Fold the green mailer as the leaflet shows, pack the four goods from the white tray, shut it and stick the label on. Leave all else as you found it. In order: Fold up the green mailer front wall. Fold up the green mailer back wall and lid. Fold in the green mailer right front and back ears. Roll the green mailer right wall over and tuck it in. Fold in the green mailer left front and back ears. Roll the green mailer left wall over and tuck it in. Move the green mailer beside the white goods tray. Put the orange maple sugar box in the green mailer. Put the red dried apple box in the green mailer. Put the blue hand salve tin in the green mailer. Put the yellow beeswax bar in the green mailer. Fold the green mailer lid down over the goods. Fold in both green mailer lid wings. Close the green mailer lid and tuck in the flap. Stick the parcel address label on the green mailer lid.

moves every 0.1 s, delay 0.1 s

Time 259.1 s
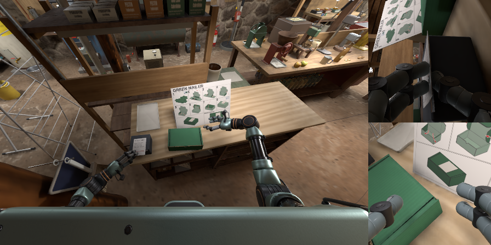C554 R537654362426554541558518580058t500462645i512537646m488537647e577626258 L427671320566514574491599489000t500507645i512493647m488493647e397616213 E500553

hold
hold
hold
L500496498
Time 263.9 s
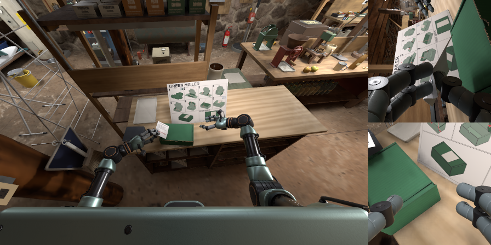C554 R531656365426554540557518580058t500462645i512537646m488537647e572626261 L463649343579514560489599491000t500511647i512495645m488497645e413627228 E500553

R480506509500499500500 L546505514500499500500t500504500i500496500m500495500
R480506509 L546509514500499500500t500507499i500492501m500491501
R482506508 L541513512i500493501
R488503505 L526509507t500504499i500494501m500494502
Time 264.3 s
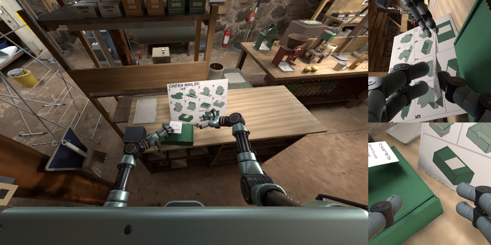C554 R523659369425554539556518581058t500462645i512537646m488537647e565625266 L482653349578513561489599492009t500516646i512490646m488490645e434632234 E500553

R495501502 L510503502t500502499
Lt500500499
Lm500499500
Lt500499500m500499500
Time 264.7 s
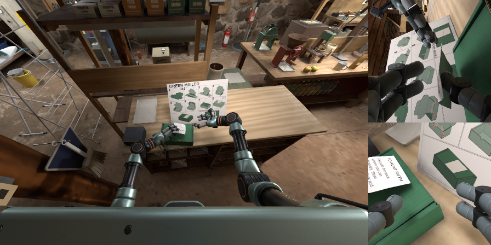C554 R521660370425554539556518581058t500462645i512537646m488537647e562625268 L487655350578514561489599492016t500519645i512486646m488486647e440632236 E500553

Lt500499500
R501499499 Lt500498500
hold
Lt500498501
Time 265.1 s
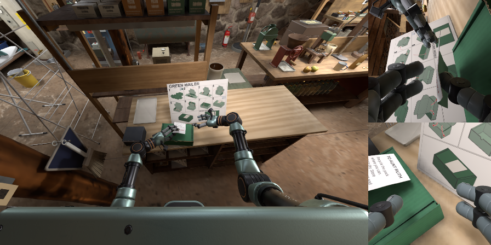C554 R521660370425554539556518581058t500462645i512537646m488537647e562625268 L487655350578514561489599491015t500517645i512486646m488485647e440632236 E500553

hold
hold
hold
L499502501496499496500
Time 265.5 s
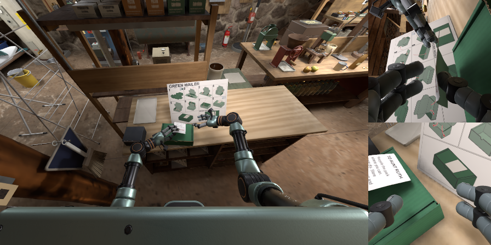C554 R521660370425554539556518581058t500462645i512537646m488537647e562625268 L487655350578514561489599491013t500516646i512486646m488485647e440632236 E500553

L499505503492498492500
L499507505490497491500
R500499499 L499506504491497491500
L500503502495498494500t500501500
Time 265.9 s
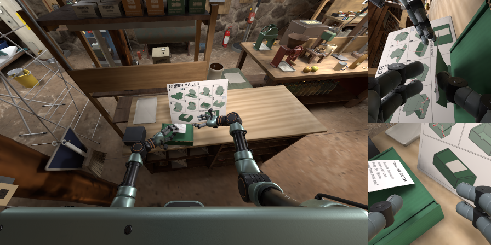C554 R521660370425554539556518581058t500462645i512537646m488537647e562625268 L486657352577513562499598480013t500515646i512486646m488485647e440632237 E500553

hold
hold
hold
hold
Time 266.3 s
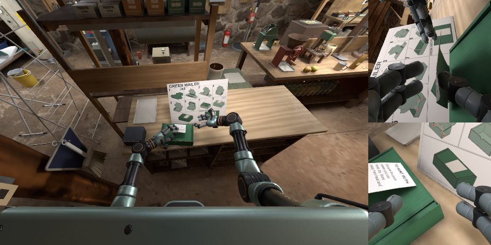C554 R521660370425554539556518581058t500462645i512537646m488537647e562625268 L486658352577512562503597477014t500516646i512486646m488485647e440632238 E500553

Lt500500499
R493501503
R480506509 L501500499
R469509514 L501501500500499500500
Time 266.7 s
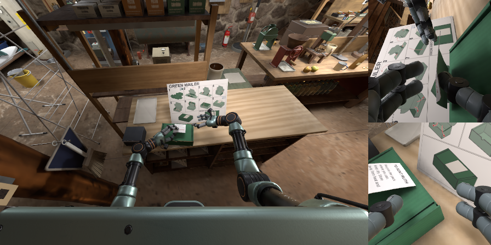C554 R520660371425554539556518581058t500462645i512537646m488537647e562625268 L486658352577512562503597477014t500516645i512486646m488485647e440632238 E500553

R466511515 L501501500
R466512513 L502501499500499500500
R465514508 L502501499t500500501
R473514502 L502501500498499500500
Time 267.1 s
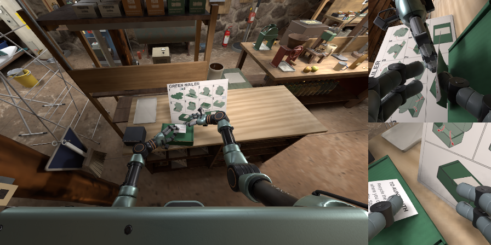C554 R505666377425554539556518581058t500462645i512537646m488537647e553621275 L487659352576512564504597477014t500516645i512486646m488485647e441632238 E500553

R486512498 L501501501495499500500
R496511496 L501502502493500500500
R500510496 L501502503492500501500t500499500
R500509497 L500503503492500501500
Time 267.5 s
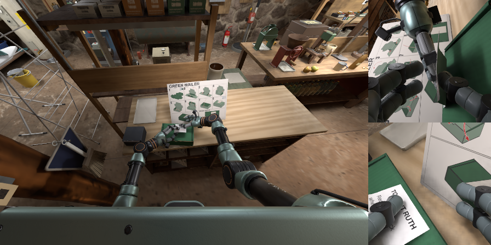C554 R500671378425554539556518581058t500462645i512537646m488537647e549619278 L488660353576516563504596472014t500516646i512486646m488485647e442632239 E500553

R500507498 L500503503492500501500
R500507498 L499502502494500501500
Rt500501500 L499501501497500500500
hold
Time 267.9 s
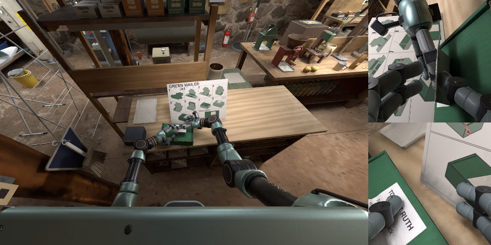C554 R499673378425553540556519581059t500461645i512537646m488537647e549618279 L487661355576524561502592461013t500516646i512486646m488485647e442632241 E500553

hold
Lt500500499
R500506497t500502500
Rt500502501 L500499501t500501499
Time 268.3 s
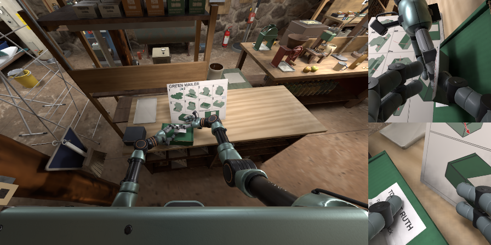C554 R499673378425553539556519581059t500461645i512537646m488537647e549618280 L487661355576524561503592461014t500516646i512486646m488485647e442632242 E500553

R500506497501499498500t500503501
hold
hold
L499500501491500500500t500499501
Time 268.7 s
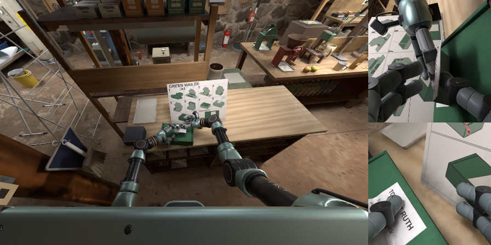C554 R499673378424552539555519581058t500461646i512537646m488537647e549618280 L488661355576524561503592461014t500517645i512486646m488485647e442632242 E500553

L500500501483500501500
L500500502480500501500
L500500502480500501500
L500501502480500501500
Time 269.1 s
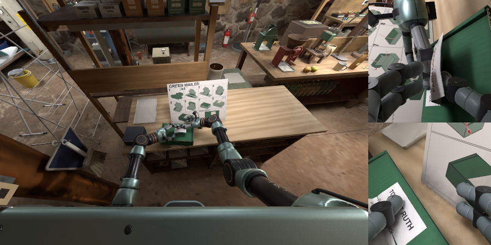C554 R499673378424552539555519581058t500462646i512537646m488537647e549618280 L488662356575537554502581442013t500516646i512485646m488485647e442632245 E500553

L500500502480500502500
Rt500503499 L500501501480500502500
L500501501480500501500
L500502500479500501500
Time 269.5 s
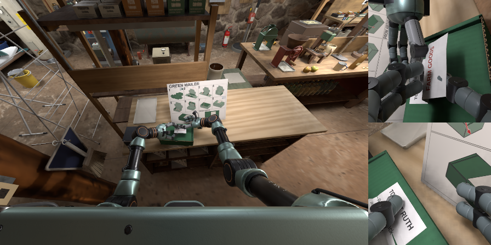C554 R499673378424552539555519581058t500462646i512537646m488537647e549618280 L488663356574553541500561421014t500516646i512485646m488485647e443631251 E500553

L500502500480500501500
Rt500503500 L500502500480500501500
L500503500481501501500t500500499
L500506496484501501500
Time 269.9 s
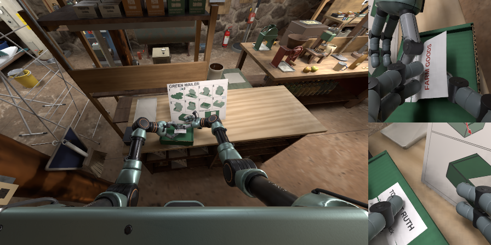C554 R499673378424552539555519581058t500462645i512537646m488537647e549618280 L488664356573563524500536407016t500517646i512485646m488483647e443628261 E500553

L499509491489500501500
Rt500503501 L499510487493500501500m500503499
L499507485495500500500m500502499
L499504482t500499500
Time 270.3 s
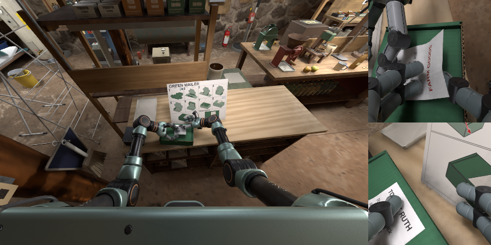C554 R499673377424552538555520581060t500460646i512537646m488537647e549618279 L487667352572567515499522403014t500516645i512485646m488484647e443627263 E500553

L498502482t500500501m500501500
Rt500505500 L499500483
Rt500505500 L499500484
L500500490
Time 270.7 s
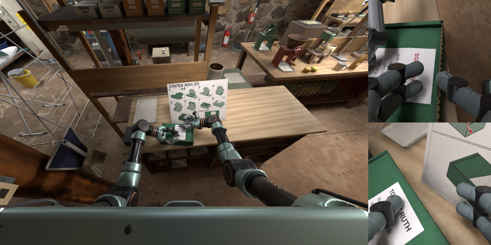C554 R499673378424552539555519581059t500461646i512537646m488537647e549618280 L487668345573567514500521402013t500516646i512485646m488485647e443629258 E500553

Rt500505499
Lm500499500
hold
R502505498 L500498501t500504499i500496500m500496500
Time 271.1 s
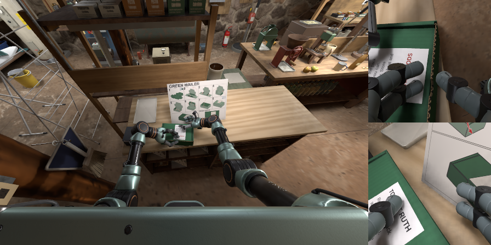C554 R499673378424552539555520581059t500461645i512537646m488537647e549618280 L487668343573567514499521402013t500516646i512485646m488485647e443630255 E500553

R502499498t500506500 L499492501t500512499i500488500m500488500
R503493498 L497487503500501500500t500513500i500487500m500488500
R511489498 L497488508500502499500t500509500
R520488498t500500499 L498494513499503498500
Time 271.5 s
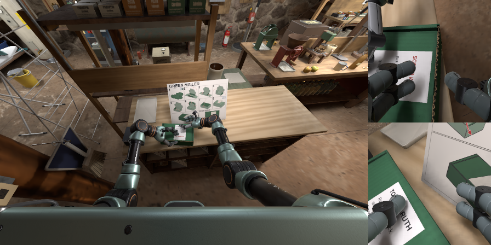C554 R500672377425553539555519581055t500465645i512537646m488537647e549619278 L486665343573567513499520402032t500525645i512477647m488477647e443629256 E500553

R528492497t500497500 L498499516499503498500m500498500
R531496497t500496500 L499500518499503498500
R530503496 L499501518499502497500
R525508497 L499502517499502497500
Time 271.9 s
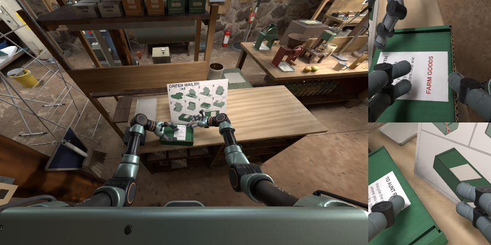C554 R512669376425554539555518581056t500463645i512537646m488537647e555621275 L486664351576565508495519402040t500529645i512472647m488472647e440627265 E500553

R515512498 L499507510
R505512499 L499511503
R500508498 L499514498
R499506497 L501512499
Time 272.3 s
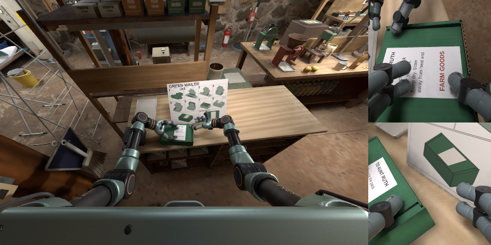C554 R517673376425553539555518581058t500461645i512537646m488537647e559621276 L485668355577563507494518402040t500529645i512472647m488472647e439624271 E500553

L510508499
Rt500500501 L520505499
Rt500499501 L526505498
L527505499t500502501
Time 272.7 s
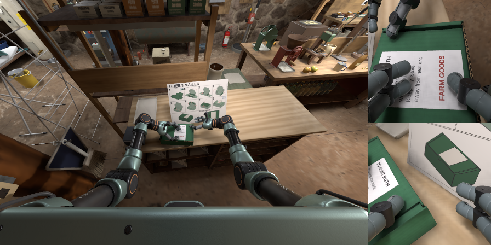C554 R517673377424553539555519581057t500463645i512537646m488537647e560620278 L490670355577563507494519402038t500527645i512472647m488472646e442624273 E500553

Rt500499501 L523505503
L516505508t500503501
L502505510t500503501
L490505510t500503501
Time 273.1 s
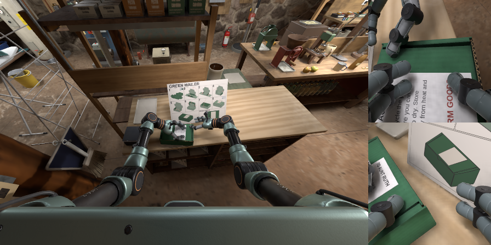C554 R517673377424553539555519581057t500462646i512537646m488537647e560620278 L497670357577563507494518402039t500528645i512472647m488473646e447622275 E500553

L479505507500500501500t500501501
Rt500499500 L473506504t500500501m500499501
L473506504t500500501
L478506507
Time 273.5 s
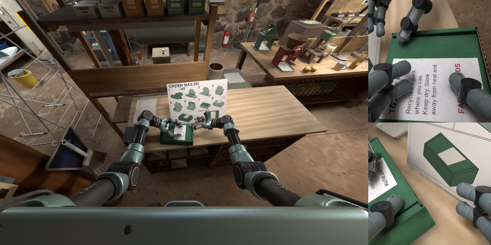C554 R517673377424552539555519581058t500461646i512537646m488537647e559620278 L490670360578562506494518402041t500530646i512472647m488472647e443620278 E500553

L490506510t500500501
L503506511t500499500
L514506508t500498500m500499500
L523507504t500496499m500500499
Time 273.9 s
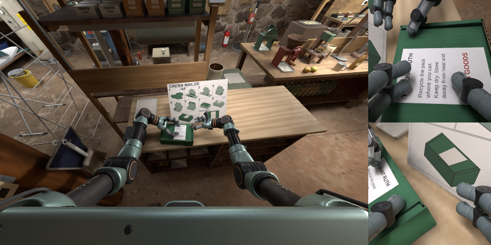C554 R517673377425553539555519581057t500463645i512537646m488537647e560620278 L489669365578563506494517402043t500532646i512472647m488472647e441618283 E500553

L527507499
L526507497
L518506496m500499501
hold
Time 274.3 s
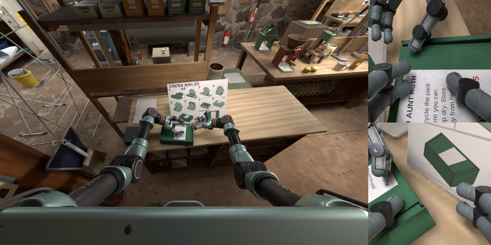C554 R517673377424553539555519581058t500462645i512537646m488537647e560620278 L497670365577563507493518402037t500527645i512472647m488472646e446616283 E500553

Rt500498501 Lt500503501
Lt500504501
R499505497 L502505498t500509501i500496500m500495501
R499499497 L502499498t500517501i500490500m500487501
R500491497 L500491497t500519501m500485501
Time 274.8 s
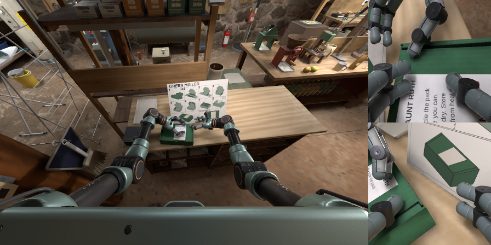C554 R517673377424553539555519581058t500462646i512537646m488537647e560620278 L498670365577563507494519402037t500526645i512472647m488472646e447617283 E500553

R506475493t500499500 L492476494t500517500m500491500
R514461486t500501499 L482464490t500505500m500499500
R524461477 L469466484t500497500
R531469473 L460474481t500494500
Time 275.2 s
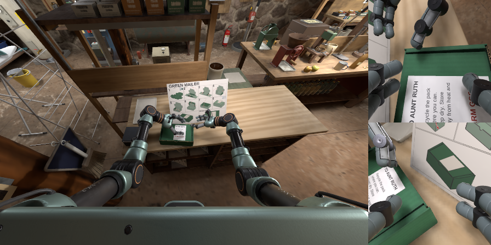C554 R520664373425554539555518581059t500461646i512537646m488537647e561623270 L495661361577564507494518402067t500545645i512463646m488459647e446619277 E500553

R536473471 L454478482m500502499
R535475473 L456480483
R536475473 L455481483
R534476474 L455481482
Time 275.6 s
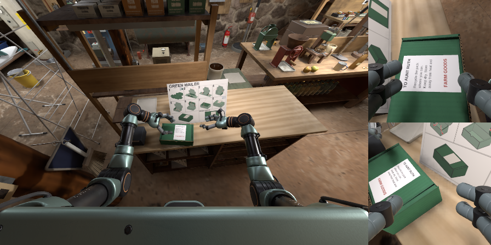C554 R534652362426554539556518581058t500462645i512537646m488537647e574626260 L477651355577564507494518402061t500540645i512462646m488462646e433623272 E500553

R521484482 L456479481
L459480482
L472488489
hold
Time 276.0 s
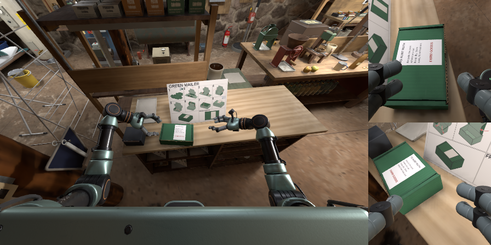C554 R543646355425554539555518581058t500462645i512537646m488537647e585625253 L461644349577564507494518402060t500540645i512462646m488462646e415622266 E500553

hold
L502499499
hold
L500499498
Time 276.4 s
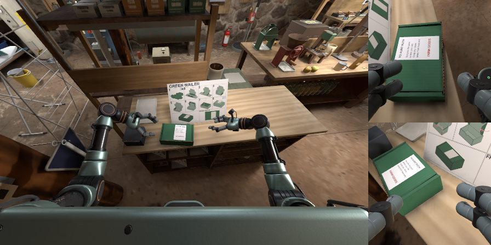C554 R543646355425554539555518581058t500462645i512537646m488537647e585625253 L457642347577563506494518402060t500540645i512462646m488462646e413622265 E500553

hold
R499499498
R499499499 L499500499
hold
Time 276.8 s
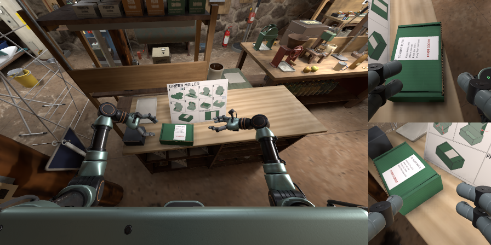C554 R543646355425554539555518581058t500462645i512537646m488537647e586625253 L457642347577563506494518402060t500540645i512462646m488462646e413622266 E500553

hold
R500499498
hold
hold
hold
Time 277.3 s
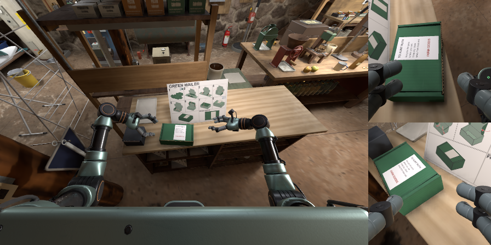C554 R543646355425554539555518581058t500462645i512537646m488537647e585625253 L456642347577563506494518402060t500540645i512462646m488462646e413622265 E500553

hold
hold
hold
hold
